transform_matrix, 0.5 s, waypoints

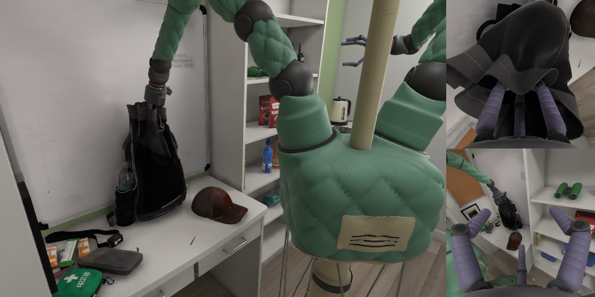R 473 -110 725, 18 98 -7, 91 -14 40, 102. L 360 684 449, 19 30 -94, 16 -95 -27, 27. Camera -683 329 706, 94 5 -34, 5 -100 0
right matrix: -0.382 0.906 0.183 0.473 0.138 -0.140 0.980 -0.110 0.914 0.400 -0.072 0.725; gripper: 0.102
left matrix: 0.969 0.163 0.187 0.360 0.102 -0.949 0.298 0.684 0.226 -0.269 -0.936 0.449; gripper: 0.027

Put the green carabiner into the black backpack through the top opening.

right matrix: -0.383 0.905 0.183 0.473 0.137 -0.140 0.981 -0.110 0.914 0.401 -0.070 0.725
left matrix: 0.968 0.164 0.188 0.359 0.102 -0.948 0.301 0.682 0.228 -0.272 -0.935 0.470
